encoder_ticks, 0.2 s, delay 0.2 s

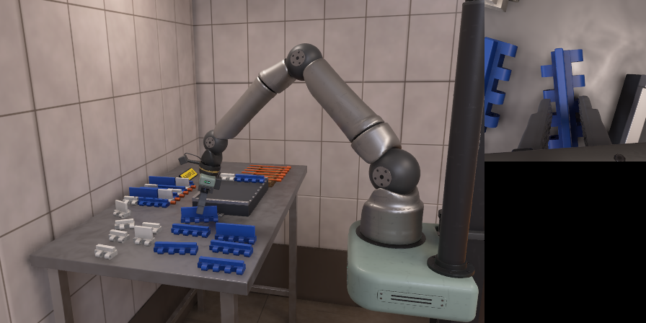R joints 35 41 22 99 -10 30 -30, 604 -156 42, 24 9 -97, 32 -95 0, 28. Torso joints 531. Base. Camera 149 1017 507, 25 -94 -24, -97 -25 -2
2451,2519,2304,3173,1929,2394,1708,28,531,0,0,2048

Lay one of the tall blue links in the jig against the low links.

2451,2518,2304,3173,1929,2395,1708,0,531,0,0,2048
